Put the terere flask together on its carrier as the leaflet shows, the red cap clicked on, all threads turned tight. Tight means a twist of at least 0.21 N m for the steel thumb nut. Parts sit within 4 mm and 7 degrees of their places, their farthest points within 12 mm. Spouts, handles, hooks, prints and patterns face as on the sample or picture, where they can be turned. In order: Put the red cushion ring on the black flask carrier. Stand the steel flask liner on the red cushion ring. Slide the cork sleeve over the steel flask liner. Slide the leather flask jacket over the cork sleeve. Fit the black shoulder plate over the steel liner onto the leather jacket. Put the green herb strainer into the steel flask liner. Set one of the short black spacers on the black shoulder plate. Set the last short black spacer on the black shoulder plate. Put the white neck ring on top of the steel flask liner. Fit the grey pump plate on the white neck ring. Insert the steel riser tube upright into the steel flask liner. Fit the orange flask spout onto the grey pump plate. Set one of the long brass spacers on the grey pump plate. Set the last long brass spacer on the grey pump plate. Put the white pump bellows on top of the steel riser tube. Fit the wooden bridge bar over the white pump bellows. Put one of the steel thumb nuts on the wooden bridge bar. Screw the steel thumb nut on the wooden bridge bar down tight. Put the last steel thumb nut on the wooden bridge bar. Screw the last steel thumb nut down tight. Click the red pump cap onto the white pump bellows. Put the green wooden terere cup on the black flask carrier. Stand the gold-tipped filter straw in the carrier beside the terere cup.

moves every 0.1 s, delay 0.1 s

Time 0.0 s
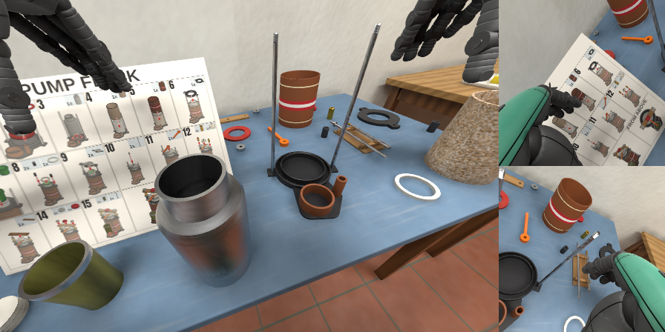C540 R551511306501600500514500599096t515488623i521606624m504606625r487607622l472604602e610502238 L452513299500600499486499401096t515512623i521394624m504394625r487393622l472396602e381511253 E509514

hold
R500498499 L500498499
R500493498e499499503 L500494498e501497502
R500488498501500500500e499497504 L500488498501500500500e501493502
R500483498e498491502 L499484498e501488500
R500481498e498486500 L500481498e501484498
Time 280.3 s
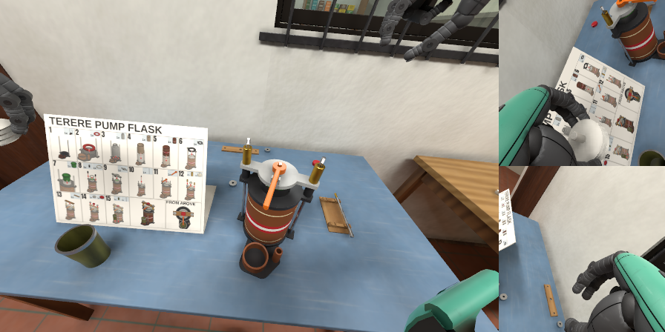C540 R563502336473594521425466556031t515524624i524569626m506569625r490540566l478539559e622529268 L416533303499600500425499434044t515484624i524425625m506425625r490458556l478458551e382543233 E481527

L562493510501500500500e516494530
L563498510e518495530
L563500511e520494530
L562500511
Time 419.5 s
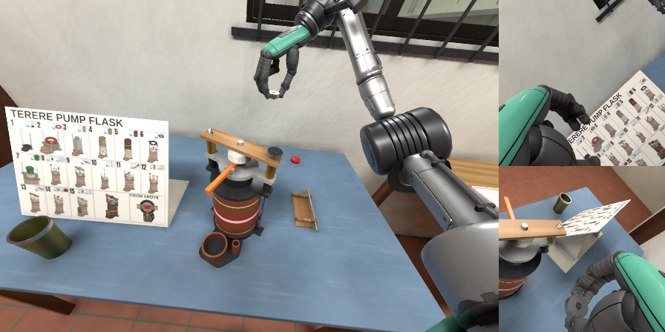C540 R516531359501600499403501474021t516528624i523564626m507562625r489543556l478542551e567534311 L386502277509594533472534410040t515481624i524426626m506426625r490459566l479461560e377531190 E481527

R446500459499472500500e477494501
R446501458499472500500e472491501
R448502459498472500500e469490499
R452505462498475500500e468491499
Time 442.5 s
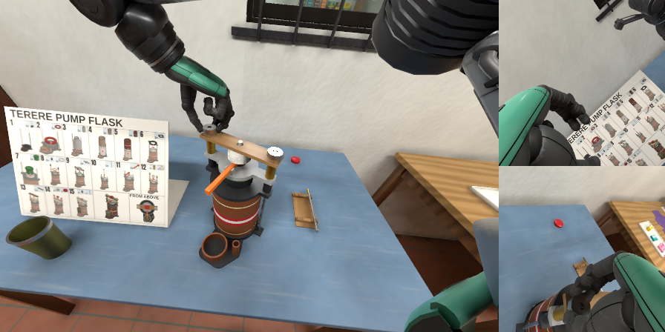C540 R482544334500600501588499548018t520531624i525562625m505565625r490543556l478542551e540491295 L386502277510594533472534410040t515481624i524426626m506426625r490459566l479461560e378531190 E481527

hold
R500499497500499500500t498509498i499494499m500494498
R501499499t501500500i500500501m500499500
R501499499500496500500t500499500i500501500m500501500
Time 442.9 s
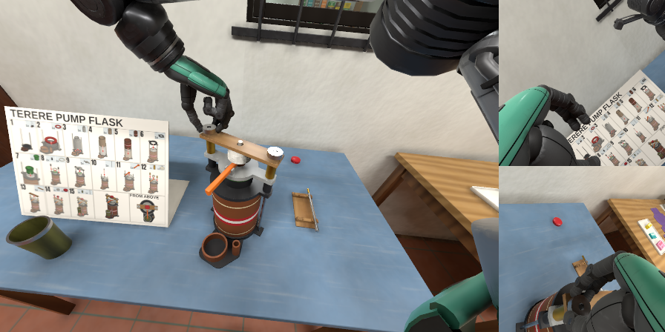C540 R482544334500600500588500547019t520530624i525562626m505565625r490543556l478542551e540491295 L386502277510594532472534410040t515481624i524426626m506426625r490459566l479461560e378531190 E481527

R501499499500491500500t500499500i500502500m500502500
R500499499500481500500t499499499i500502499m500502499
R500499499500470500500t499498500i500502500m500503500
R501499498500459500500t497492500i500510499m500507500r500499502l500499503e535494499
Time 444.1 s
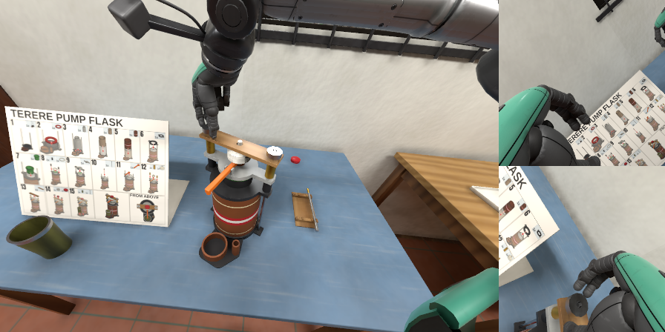C540 R482544333501600500447501585039t515520624i524574625m506573625r490541564l478540558e580500298 L386502277510594533472534410040t515481624i524426626m506426625r490459566l479461560e377531191 E481527

R501500502499445500500
R500500502499445501500r500499501
R500501502499444501500r500499501l500499501e483524516
R500501501499444500500
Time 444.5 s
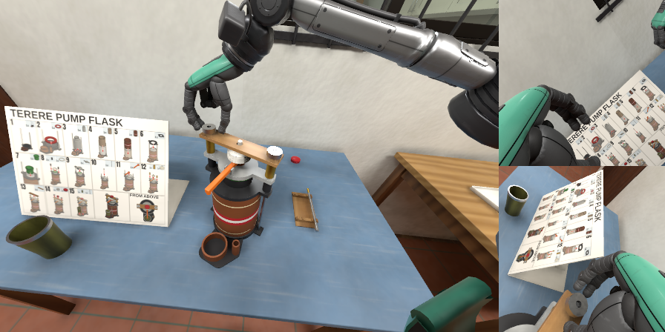C540 R483543333501600500402501521038t515520624i524574625m506573625r490541565l479540559e583512302 L386502277509594533472534410040t515481624i524426626m506426625r490459566l479461560e377531191 E481527

R499501500499444500500
R499501500499444500500e452509514
R499501500500444500500
R499500500500450500500
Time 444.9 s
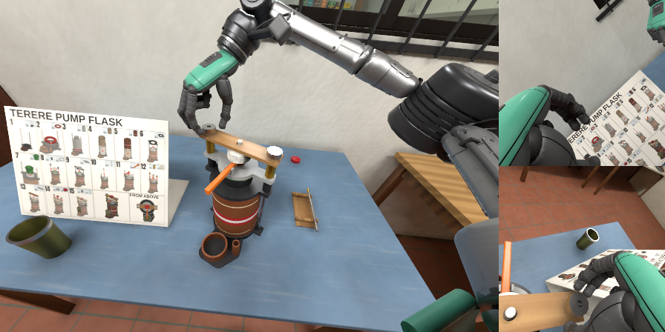C540 R483544334501600500417500444038t515520624i524574625m506573625r490540566l478539560e568518309 L386502277509594533472534410040t515481624i524426626m506426625r490459566l479461560e377531191 E481527

R499501500500461499500e455498501
R500501499500475499500
R500499499500488499500
hold
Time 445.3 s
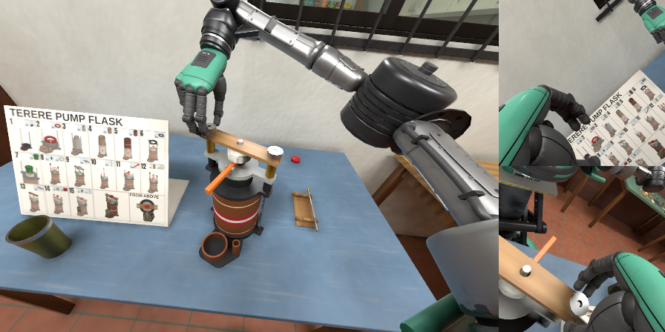C540 R482544334500600500461500408038t515520624i524574625m506573625r490540566l478539560e551518310 L386502277510594533472534410040t515481624i524426626m506426625r490459566l479461560e378531191 E481527

hold
hold
Rt500505500i500496500m500495500
hold
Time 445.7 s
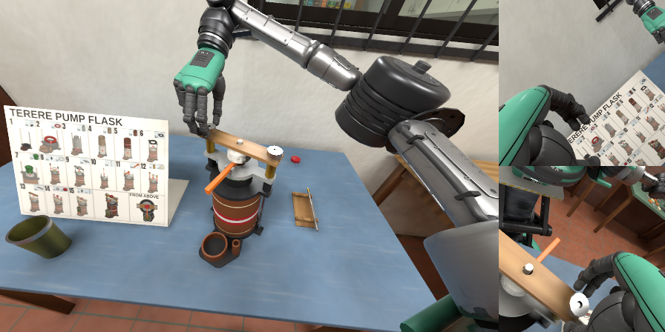C540 R482543334501600500464500407038t515520624i524573625m506573625r490540566l478539560e549518310 L386501277510594533472534410040t515481624i524426626m506426625r490459566l479461560e377531191 E481527

Ri500496500m500495500
R501500500t500504500i500496500m500495500
Rt500504500i500496500m500495500
Rt500504500i500496500m500500499
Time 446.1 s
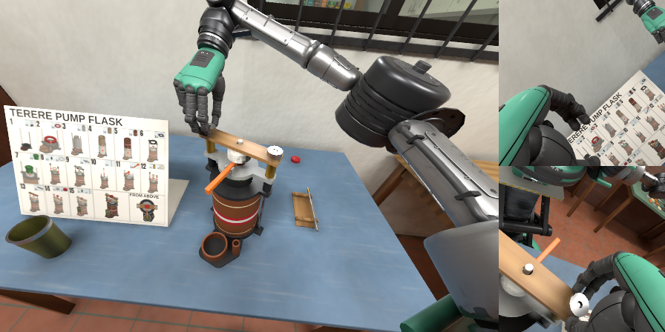C540 R482544334501600500464500407027t515526624i524568625m506567626r490540566l478539560e549518310 L386501277510594533472534410040t515481624i524426626m506426625r490459566l479461560e377531191 E481527

Rt500504500i500496500m500500499
Rt500504499i500499500m500496499
Rt501510497i499495499m500491498r500500497l501501498
R500500500t501513496i499493498m500489497
R500500500500506500500r500500497l501500497
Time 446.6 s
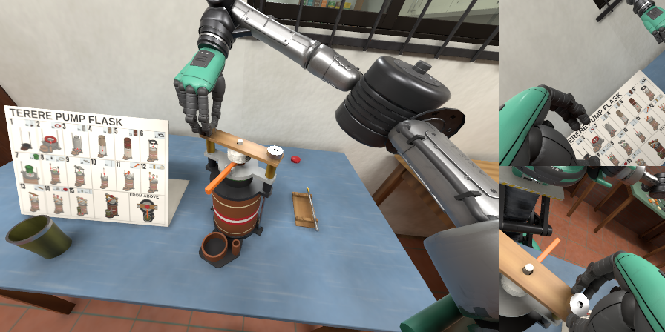C540 R482544334501600500464500407022t515529624i524566626m506567626r490540565l479539558e550518310 L386501277510594533472534410040t515481624i524426626m506426625r490459566l479461560e378531191 E481527

R501500500500517500500t501513496i499493498r500500497l501500498
R501500500500531500500t501515496m499490497r500500497l500500498e535499500
R501500500500544500500t501517495i498492498m499489496r500500497l500500498
R502500499500552500500t502519494i498491497m499488495r500500497l500500498
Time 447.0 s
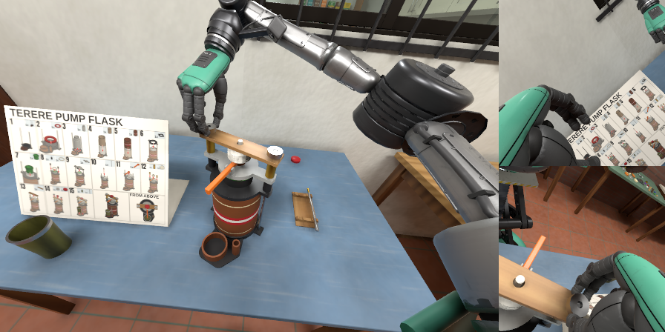C540 R482544334501600500437501423021t515529624i524565625m506566626r490540561l479540555e557518310 L386502277510594533472534410040t515481624i524426626m506426625r490459566l479461560e378531191 E481527

R501500499500554501500t502520493i498490497m500487495l500501498e553494488
R501500499500554501500r500501497l500501498
R501500499500555500500l500501498
R500500499500555500500e527479482
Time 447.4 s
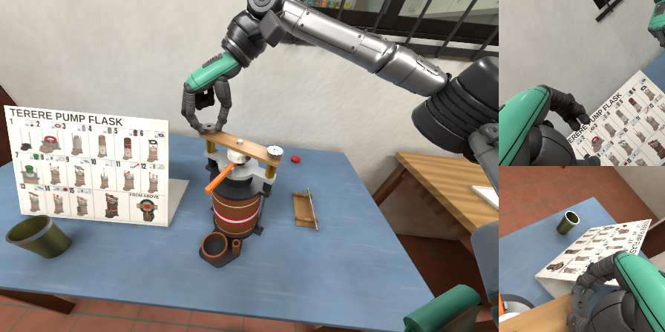C540 R483544333501600499401501489021t515530624i524565625m507566625r490540558l478541553e578516306 L386501277510594533472534410040t515481624i524426626m506426625r490459566l479461560e378531191 E481527

R500500498501555500500
R500500498501555500500r500501499l500501499
R499500498500554501500e491469488
R499500498500554500500
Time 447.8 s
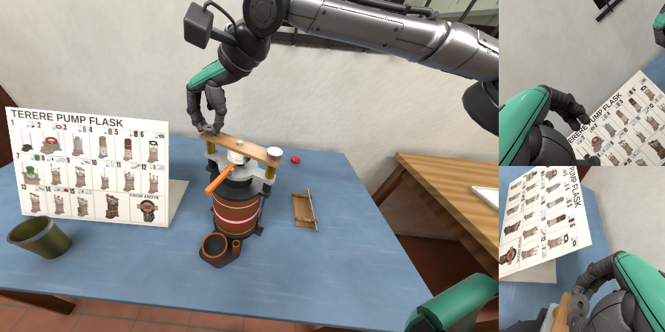C540 R482544333501600499422501563021t515530624i524565625m507566626r490541557l478542551e584507299 L386502277510594533472534410040t515481624i524426626m506426625r490459566l479461560e378531190 E481527

R499500499500555499500t504519494i499491497r499502499
R499500499500555499500e458469494
R499500499501555499500
R499500499501555499500
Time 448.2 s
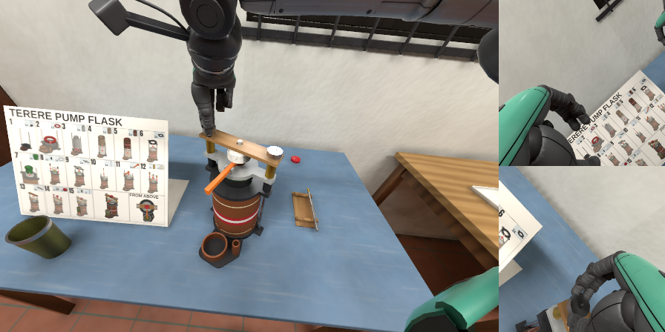C540 R482544333500600499489501599021t515530624i524564625m507566625r490543556l478542551e573494296 L386502277509594533472534410040t515481624i524426626m506426625r490459566l479461560e377531191 E481527

R498500499500555499500e445487495
R498499500500555499500
R499499500500555499500
R499499500500549499500e456506498
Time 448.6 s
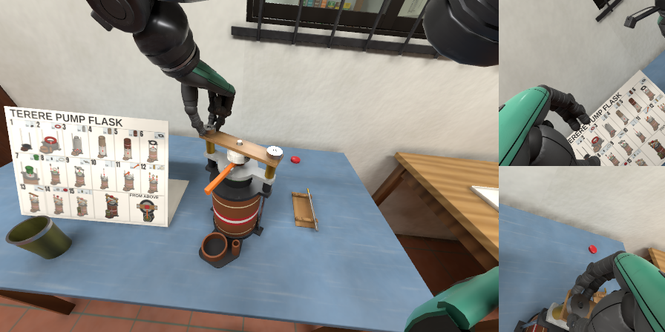C540 R482544333500600500563500577021t515530624i524564625m507566626r489543556l478542551e551488295 L386502277509594533472534410040t515481624i524426626m506426625r490459566l479461560e377531191 E481527

R499499500500539500500
R499499499500525500500
R499499499500511500500
hold
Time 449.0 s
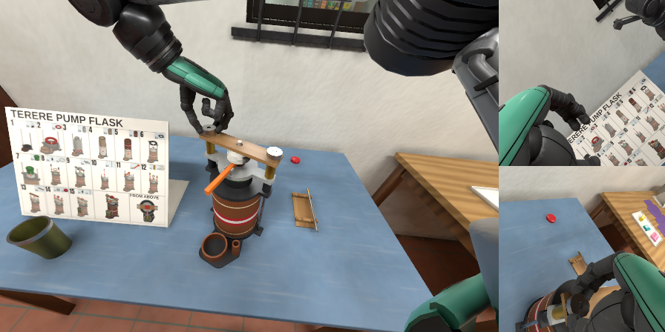C540 R482544334500600500592500539021t515530624i524564625m507566626r489543556l478542551e538491295 L386502277509594533472534410040t515481624i524426626m506426625r490459566l479461560e377531190 E481527

hold
R500499500t503515496i499494499m499490497
R500500500500498500500t501505499i500498500m500496499
R500499500500494500500t500499500i500501500m500501500
R500499500500487500500t500499500
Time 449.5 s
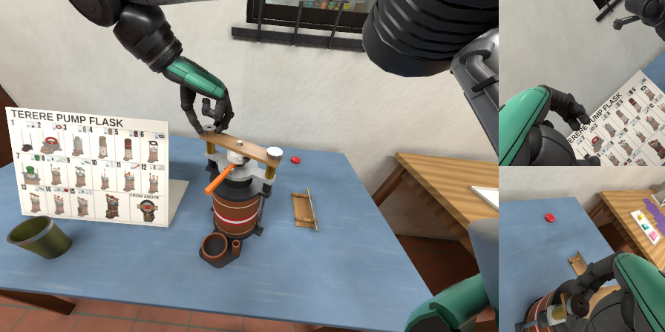C540 R482544334500600501592499540022t515529624i524565625m507567626r489543556l478542551e537492295 L386502277510594533472534410040t515481624i524426626m506426625r490459566l479461560e378531191 E481527

R500499500500476500500t500499500i500502500m500502500e518492498
R500499499500465500500t500498500i500502500m500502500
R501498498500456500500t499494500i500506500m500506500r500499501l500499501
R501498497500451500500t499492500m500506499r500499502l500500503e545498501
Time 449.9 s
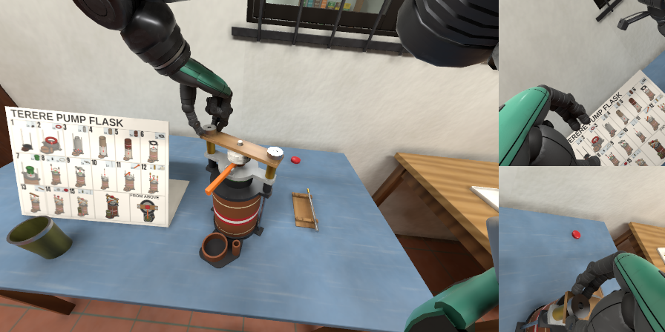C540 R482544334500600500569500573028t515526624i524568625m507570626r490543556l478542551e545489294 L386502277510594533472534410040t515481624i524426626m506426625r490459566l479461560e378531190 E481527

R501499498500450500500t500495500m500504499r500498506l500499504
R501500499500450500500i499502500m500501500r500499504l501498506e549509503
R501499500500449500500m499499500r500499507
R502499500500449500500l501500502
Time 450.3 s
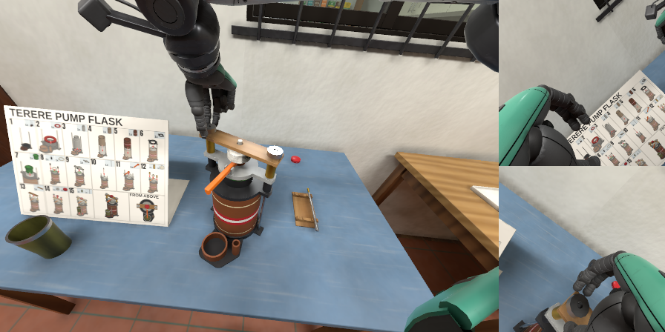C540 R482544333501600500502500600039t515520624i524573625m507575625r490541561l478540557e564490295 L386502277510594533472534410040t515481624i524426626m506426625r490459566l479461560e378531191 E481527

R502501500499449500500r500499503l501500502e541526505
R501501501499450500500r500500502
R501500501499450501500
R501500501499449501500
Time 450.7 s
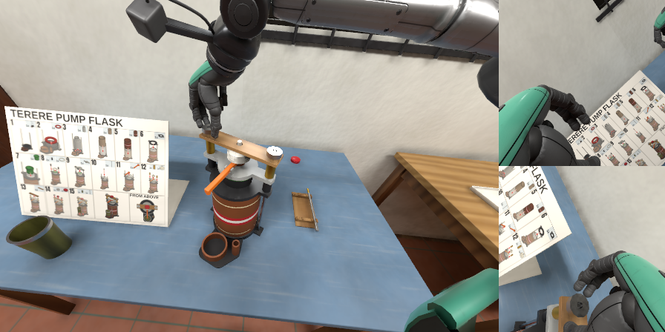C540 R482544333501600500434501575039t515520624i523573625m506574625r490540566l479540559e580500297 L386502277510594533472534410040t515481624i524426626m506426625r490459566l479461560e377531191 E481527

R501500502499449501500e505526510
R500501502499449500500
R500501501499449500500
R499501501499449501500
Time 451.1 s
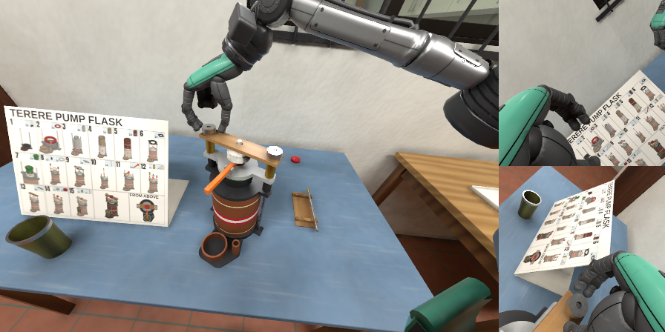C540 R482544333501600500401501511039t515520624i523573625m506574625r490540566l479540559e583511302 L386501277509594533472534410040t515481624i524426626m506426625r490459566l479461560e377531191 E481527

R500501501500449501500e467513515
R500501500500449500500
R499500500500449500500
R499501500500450500500e448502507
